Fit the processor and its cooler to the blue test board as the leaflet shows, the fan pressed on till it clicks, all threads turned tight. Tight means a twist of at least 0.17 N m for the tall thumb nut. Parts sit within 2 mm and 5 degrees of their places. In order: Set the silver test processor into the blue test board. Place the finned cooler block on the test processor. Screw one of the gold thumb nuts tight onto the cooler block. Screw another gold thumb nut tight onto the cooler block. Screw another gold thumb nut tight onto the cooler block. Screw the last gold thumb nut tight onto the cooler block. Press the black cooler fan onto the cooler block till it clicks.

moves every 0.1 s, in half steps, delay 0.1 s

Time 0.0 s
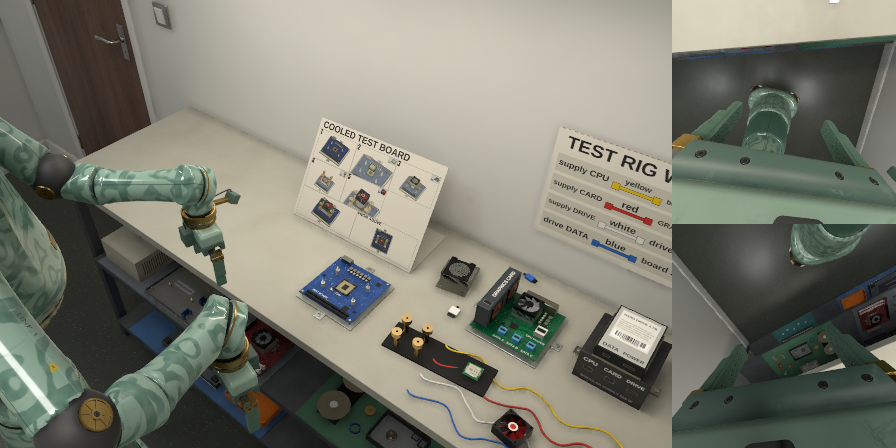C541 R453736405501600501445500583110e424656342 L427729484500600500555501416110e356674493

hold
R500498502
R502492509502498500500
R503482521504496501500
R506468534504494501500e519490513
R507456547506492501500e531482518
R507444555508490502500e534478521
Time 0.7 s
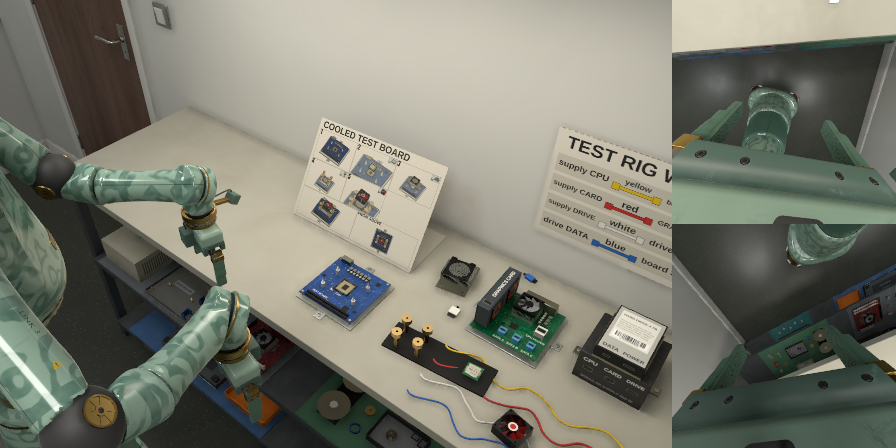C541 R454731410500600503442497581110e428654345 L427729484500600500555501416110e356674493

R508434560508486502500e535474525
R505422561508484502500e538466528 L498498500
R502414560508482502500e542460529
R498408557506480501500e542454529
R494404550504478501500e540448529
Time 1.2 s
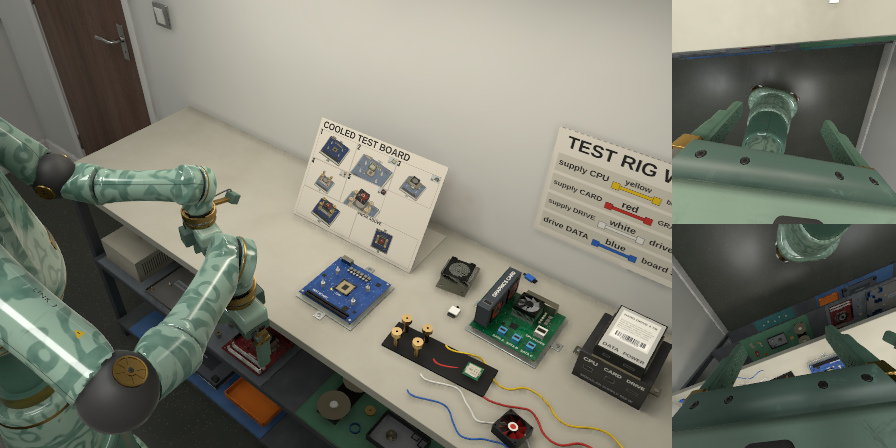C541 R455711426498599510431491572110e439644352 L427729484500600500555501416110e356674493

R490400541502478500500e539438526
R488402530500478500500e534438523
R487406519498478500500e528436519
R483410510496480499500e523436516
R483416502494482499500e518434511
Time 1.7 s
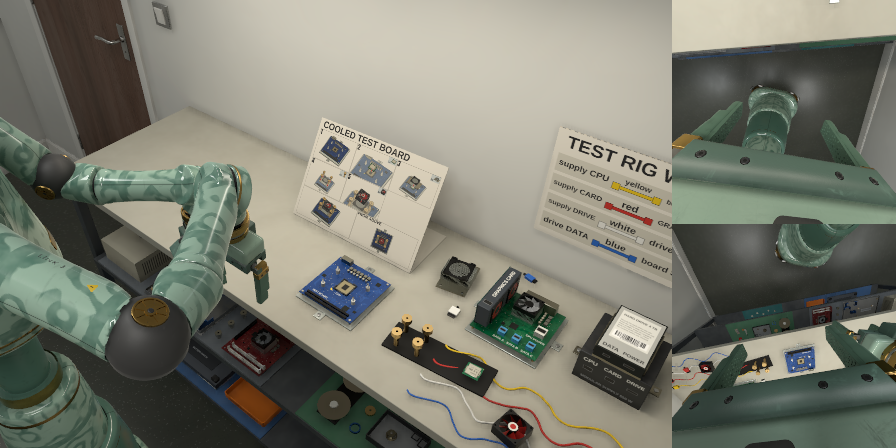C541 R452684435497599510417492556110e448627358 L427729484500600500555501416110e356674493

R482424498493482496500e514434510
R483434494493484496500e510440511
R486444490492488498500e505452503
R488454489492490498500e503460503
R490464489494492499500e503468503
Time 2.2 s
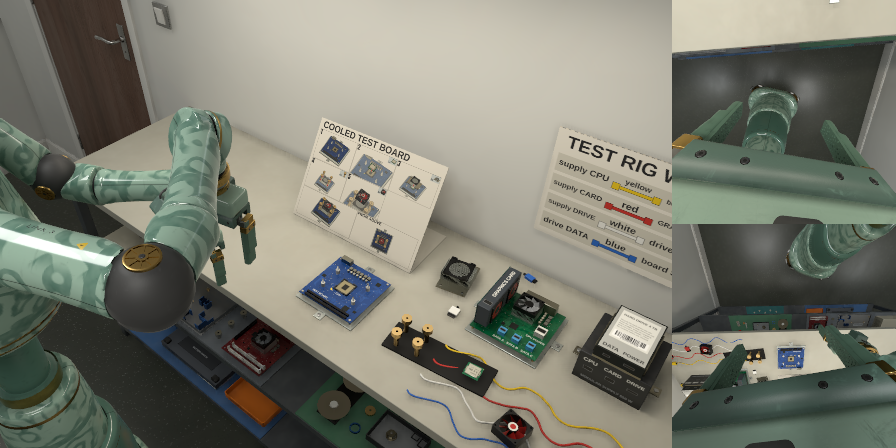C541 R448666433499600503410498544110e450612359 L427729484500600500555500416110e356674493

R492474492496494499500e500474500 Le500498500
R495486495
R499494498498500500500
hold
hold
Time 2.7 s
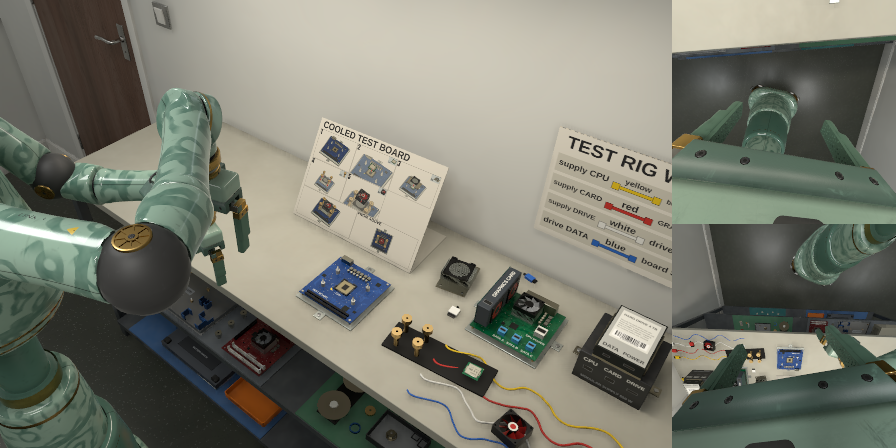C541 R447661432500600500409500541110e450608360 L427729484500600500555500416110e356674493

hold
R510500509 L488482516
R525500516 L475462533
R537498526 L463444551
R542498531 L455432563
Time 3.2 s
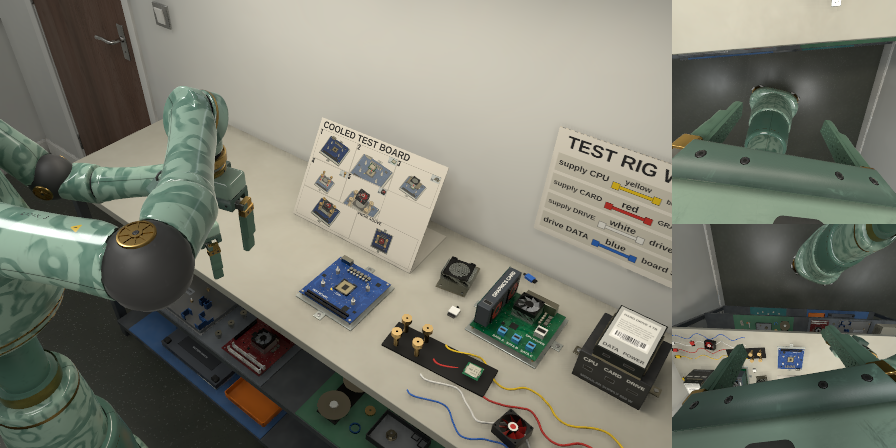C541 R451662434500600500409500541110e451609363 L424723489500600500555500416110e351677495

R535500525 L450426568
R525500516 L453426567e484512498
R513498507 L464440553502500500500e484496581
R503498503 L471458542e482478631
L470468538e483468619
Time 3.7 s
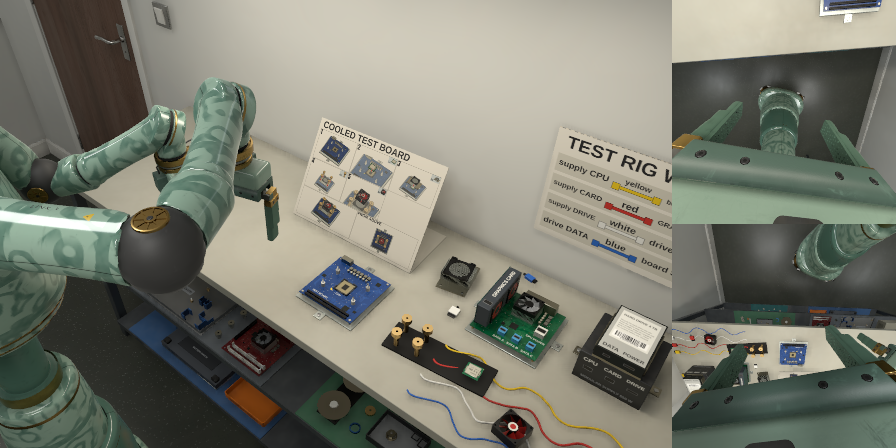C541 R458661439500600500409500541110e452609367 L413705504501600501554500416110e345677508

L473468533e486464598
L470454540e483446611
L458436553e474422632
L449426566e464404629
L447424571e458398613
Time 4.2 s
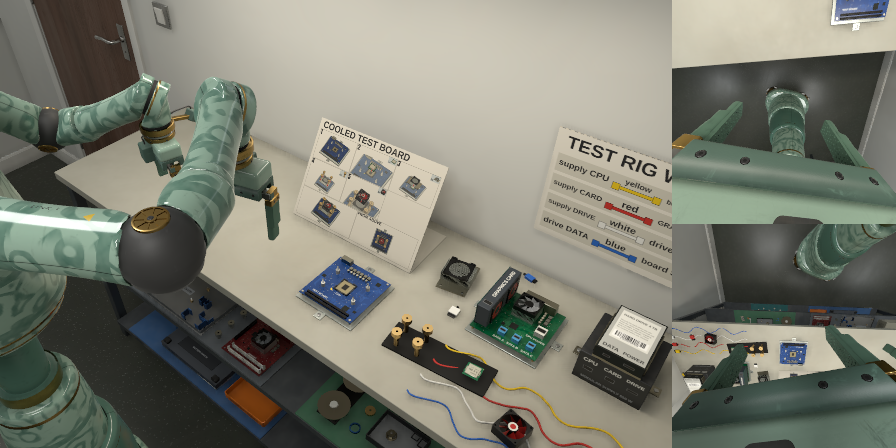C541 R458662439500600500409500541110e452609367 L404692516501600502554501416110e338661539

L447422571e454394596
L448424568497500503500e447398580
L448422568
L450422568
L450422568e441420537
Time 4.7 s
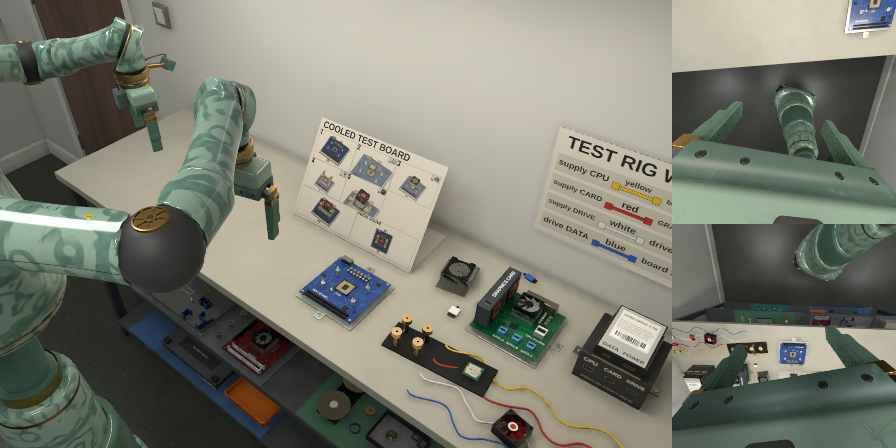C541 R458661439500600500409500541110e452609367 L391671535500600500554500416110e324637559

L448422568
L450424568e443426521
L453426567e447434514
L459436556e455446507
L470454540e466454504
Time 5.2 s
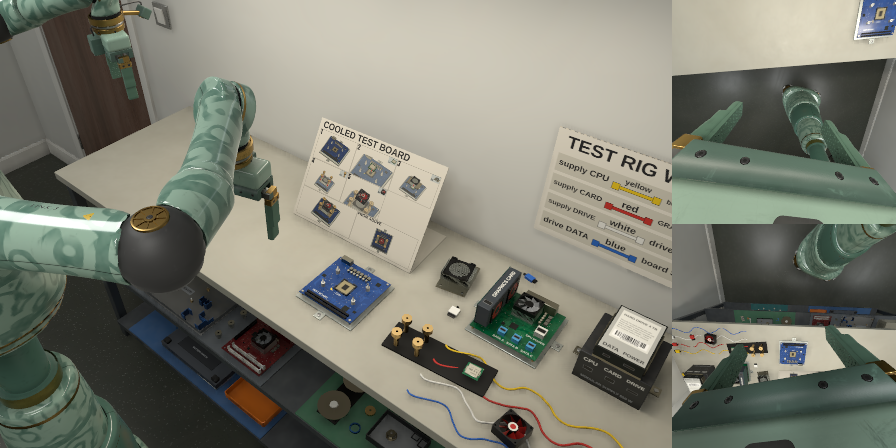C541 R458661439500600500409500541110e452609367 L378651554500600500554500416110e309618564

L482472522
L491488510
hold
hold
hold
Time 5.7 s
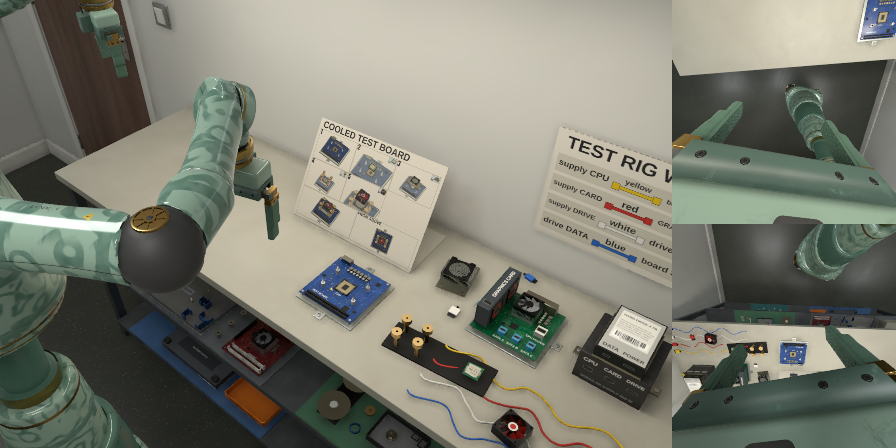C541 R458661439500600500409500541110e452609367 L374646558500600500554500416110e306614564

B501497503
B504491511
B508482521
B512473532
B516464541
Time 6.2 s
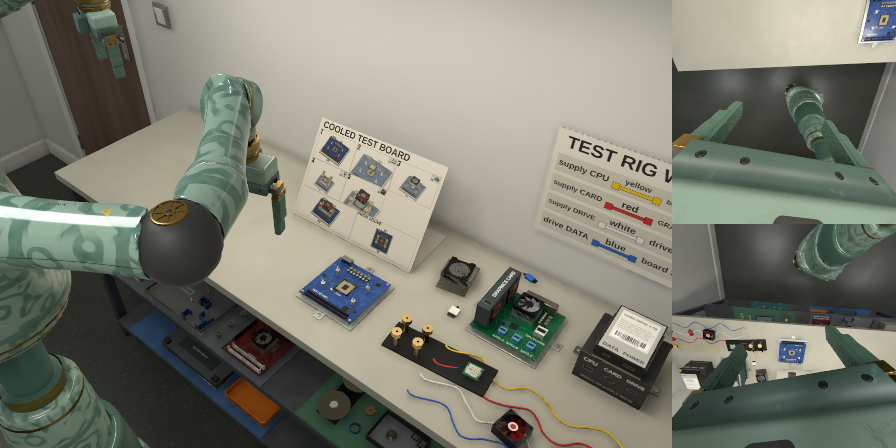C541 R463661442500600500406500535110e462609370 L373646556500600500559500420110e305614558

B519457550
B522451557
B525446563
L502500500 B528442568
B529440571
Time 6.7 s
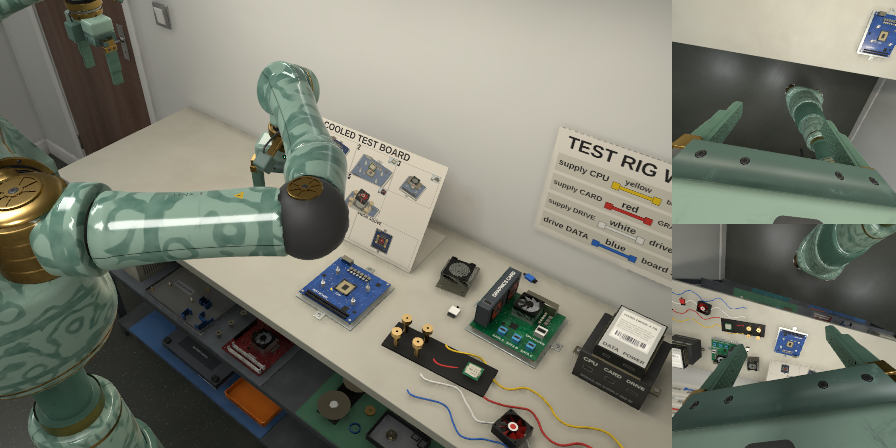C541 R485661455500600500401500514110e499609384 L371646546500600500576500435110e305614533

B529439572
B529439572
B529441570
B527445565
B524449560
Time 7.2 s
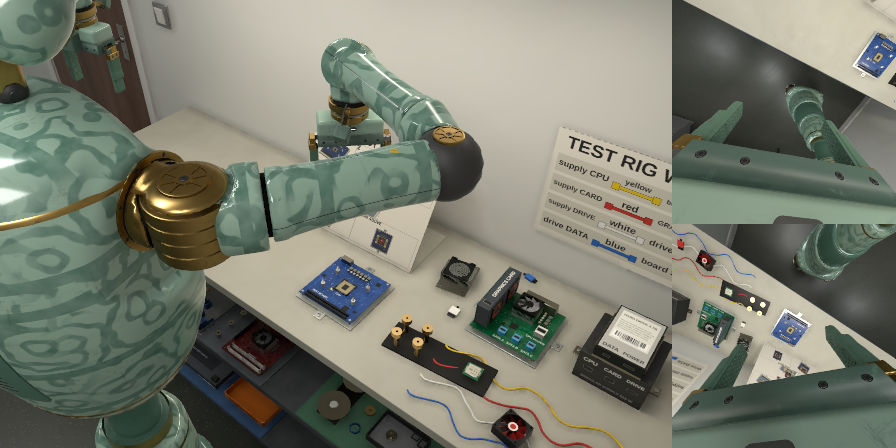C541 R506661476500600500401500487110e538609412 L373646534500600500590500457110e311614504

B521454554
B518461546
B514469537
B510477527
B506486516
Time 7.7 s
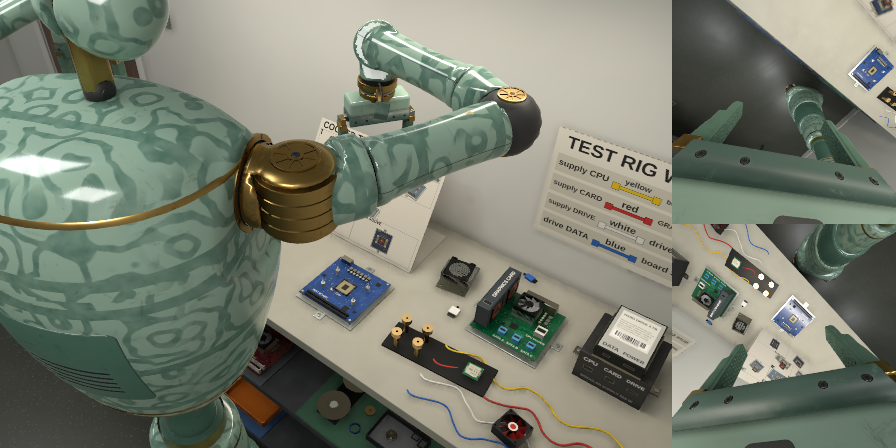C541 R516662492500600500404500471110e558609434 L375646528500600500596500472110e319614488

B502494506
hold
hold
hold
hold
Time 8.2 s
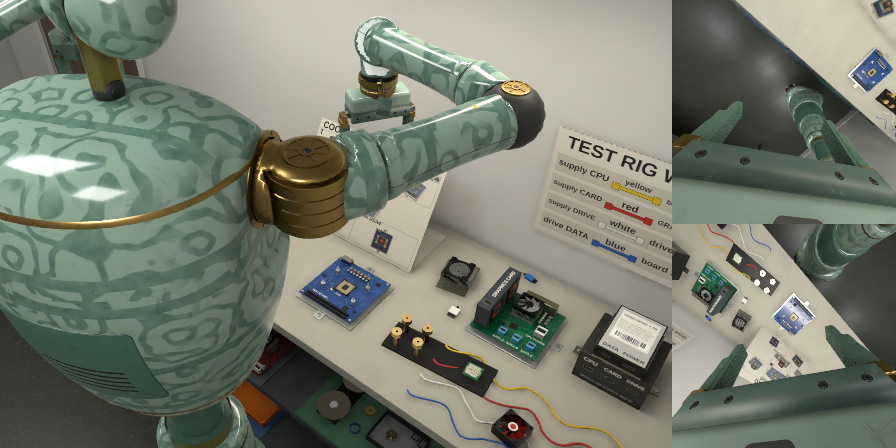C541 R516661493500600500405500470110e559609435 L374646527500600500596500473110e320614487

hold
R500502500 L500502500
R499506498e500506500 L499506498e498500500
R499512498e500510500 L499512498
R500520498e500518500 L500520500e498510500
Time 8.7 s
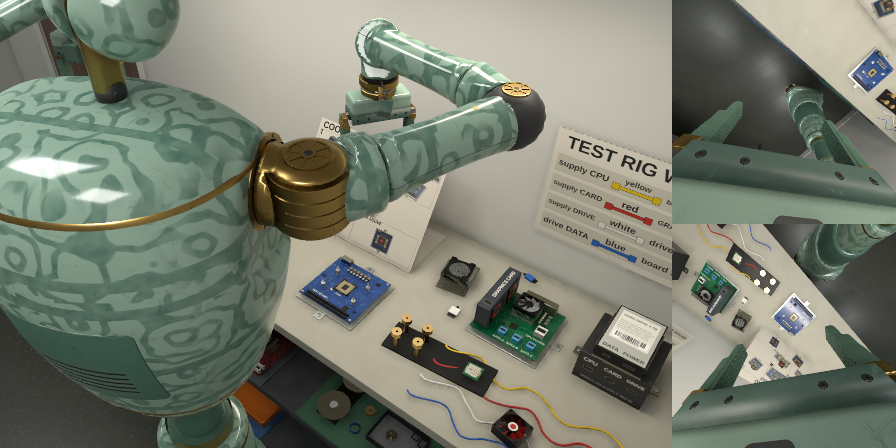C541 R516663493500600500405500470110e559610435 L375648527500600500596500473110e319615487

R500528500e500524500 L500526500e497516497
R500536500e500534500 L500534500e497526497
R500538500e500538500 L500540500e498532500
R500544500e500544500 L500546498e498540500
R500550500e502548500 L500550498e498544500
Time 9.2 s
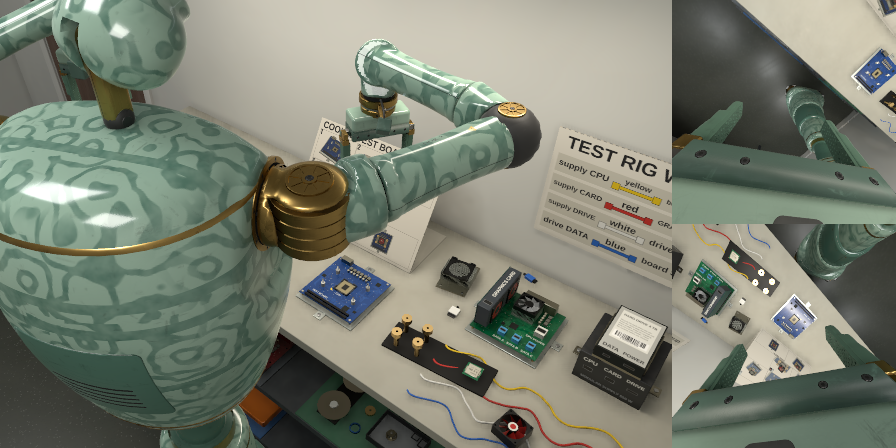C541 R516673493500600500405500470110e559620435 L375658527500600500596500473110e319623486

R500554498e502548500 L500554498e497542497
R500542498e502536500 L500542500e498532500
R498532500e500530500 L500532500e498528500
R498530500e500530502 L498530500e498530500
R500534498e502534500 L499534498e498532500
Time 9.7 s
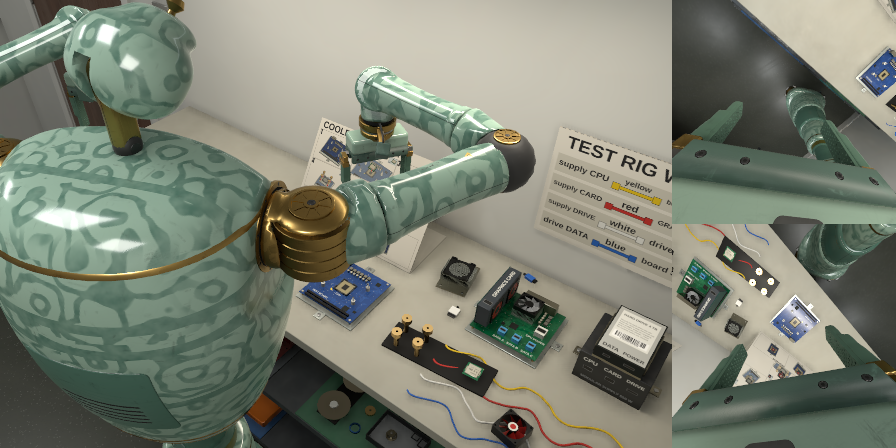C541 R516685493500600500404500470110e559630436 L375670527500600500596500473110e318632486

R500536498e502536500 L500534498e500532502
R500542500e501540502 L500540500e500538502
R500544500e501544502 L500546500e500542502
R500544500e501544502 L500546500e500542502
R500544500e501544502 L500544500e500542502
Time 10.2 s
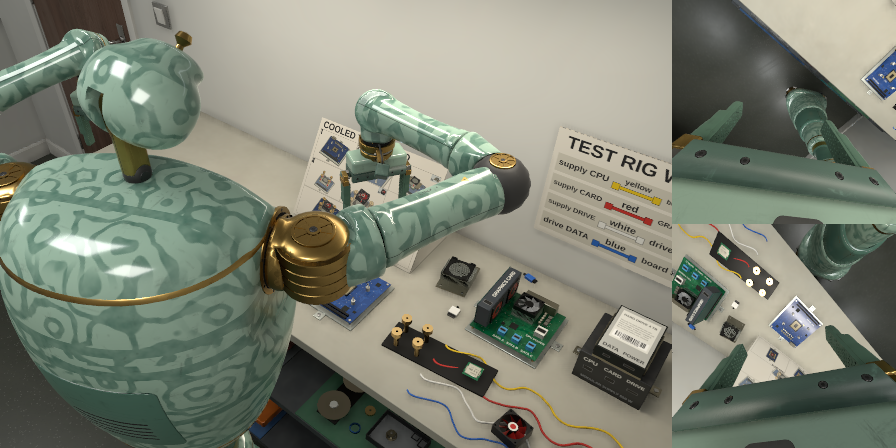C541 R516697493500600500404500470110e560641436 L375681527500600500596500473110e318643486

R500542498e501542502 L500542498e500542502
R500538498e501540502 L500538498e500538502
R500534500e501536502 L500534500e500534502
R500532500e501532502 L498532500e500530502
R500534500e501534502 L498534500e500532502
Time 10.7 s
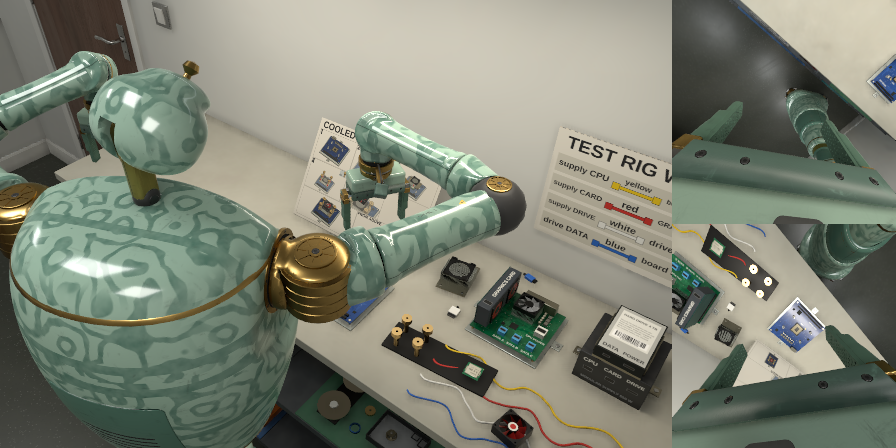C541 R516707493500600500404500470110e560652436 L375692527500600500596500473110e318653487

R499530498e501532502 L500530498e501530504
R499536498e501534502 L500534498e499532504
R500540498e503538503 L500540500e500538502
R500542500e503542503 L500542500e499542504
R500542500e503544505 L500542500e499544504
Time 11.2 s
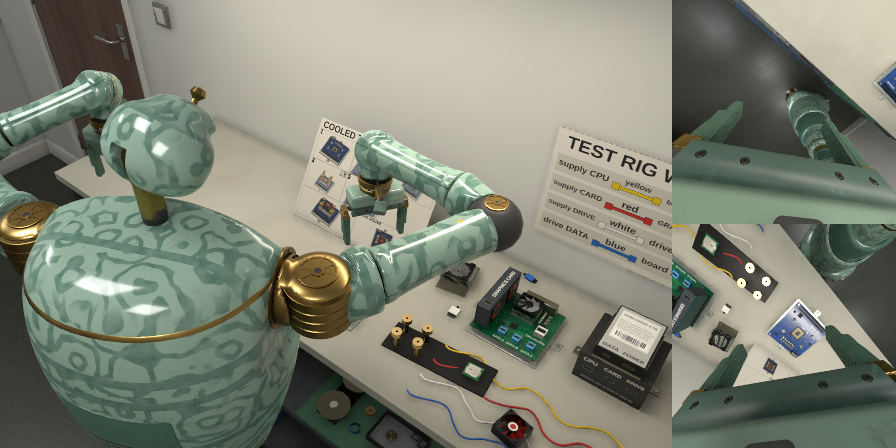C541 R516717493500600500405500470110e561662437 L375702527500600500596500473110e317663487

R500544500e503546505 L500544500e499544504
R500540500e503540505 L500540498e499540504
R500540498e503540505 L500540498e499540504
R500542498e505544505 L499544498e499542504
R500544500e505546505 L498544500e499544504
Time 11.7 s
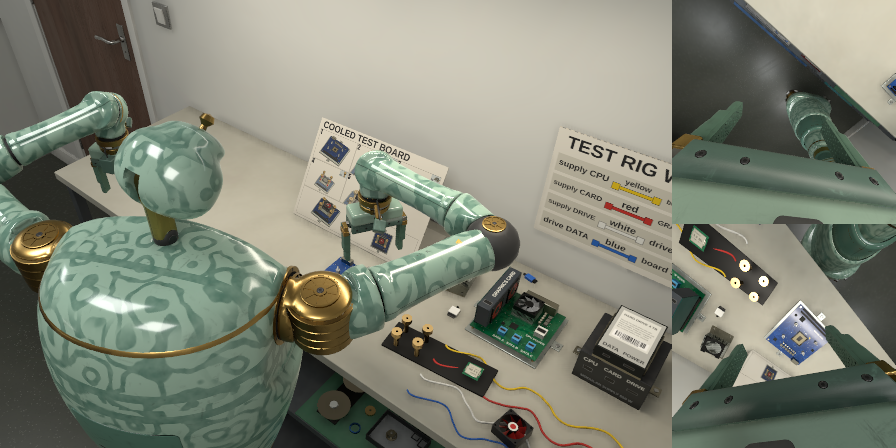C541 R516729493500600500404500470110e562674438 L375714527500600500596500473110e317674488

R500546500e505546505 L500544500e499544506
R500542500e505544505 L500542500e499544506
R500544498e505544505 L500544498e499546506
R500546498e505546505 L500546498e499546506
R498544500e505544505 L500542500e499544506
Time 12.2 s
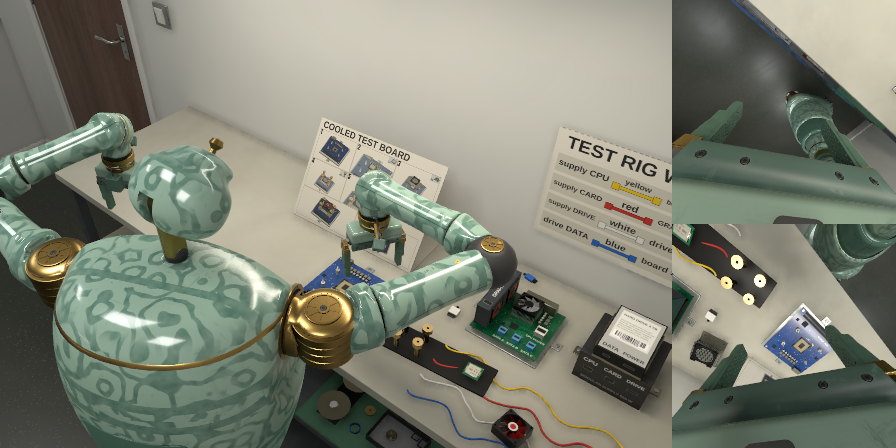C541 R516742493500600500404500470110e564686439 L375727527500600500596500473110e316687489

R498536500e505538505 L498536500e499538504
R500532498e505534505 L499534498e497534503
R500528498e505536505 L499530498e499536506
R500524500e505532505 L500524498e500534506
R500516500e503520503 L500516500e499522504
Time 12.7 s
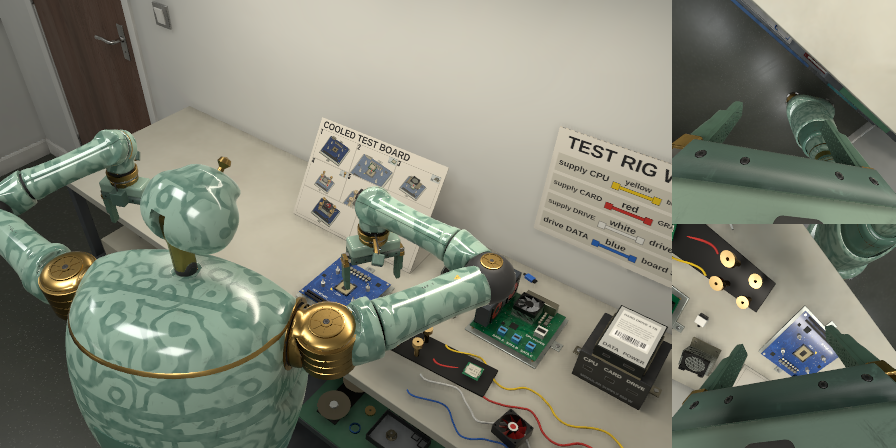C541 R516751493500600500404500470110e565696441 L375735527500600500596500473110e315697490

R499508498 L499508498e501508502
hold
hold
hold
hold
hold
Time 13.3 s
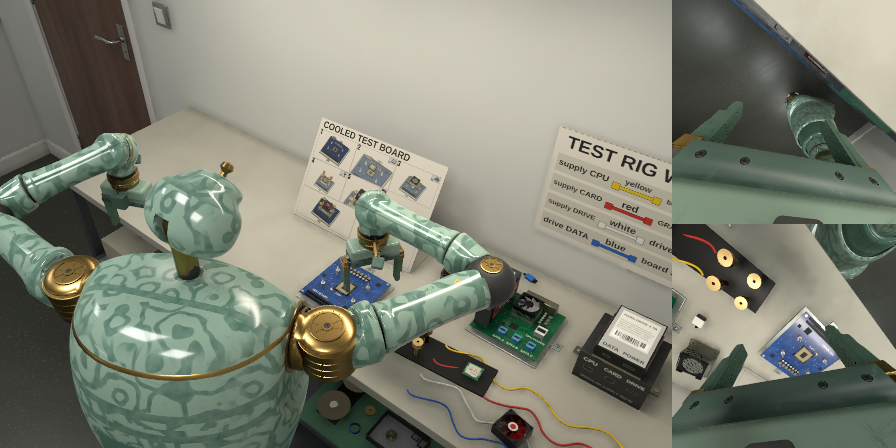C541 R516752493500600500405500470110e566697441 L375736527500600500596500473110e315698490

R520506484500494500460
R542512471500486500460
R562516458500478500460
R575520448500474500464
R582524442500472500500
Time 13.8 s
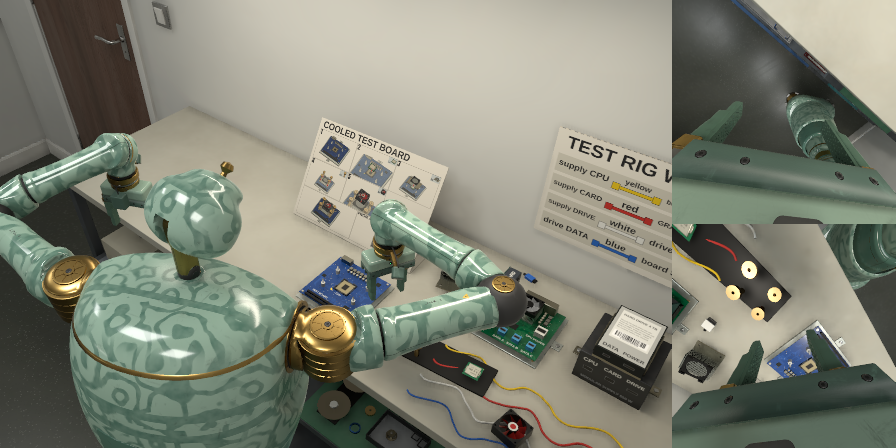C541 R528755485500600500410500456035e570701426 L375736527500600500596500473110e315698490

R583524440500472500500
R584522443500472500500
R584524443500470500500 L500500500
R584524443500470500500
R584522443499472498500
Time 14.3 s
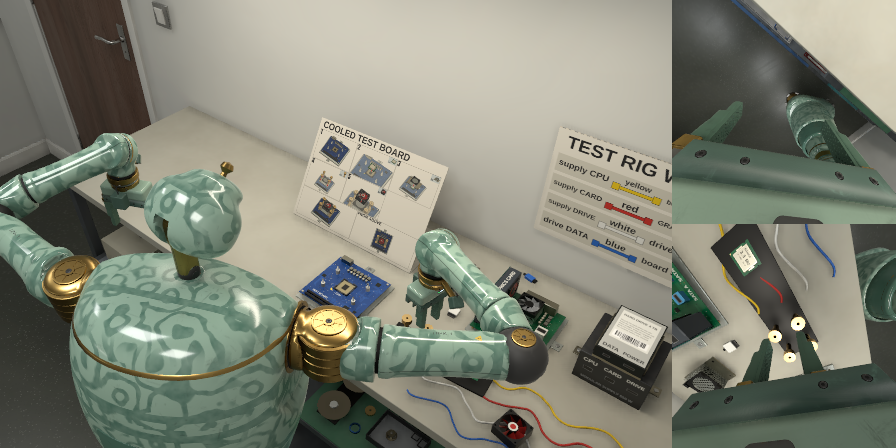C541 R551762469499600501425500434035e571703399 L375736527500600500596500473110e315698490

R582522442499472498500
R580524444500472500500
R570526451500474500500
R555526462500480500500e492504467
R530534479500488498500
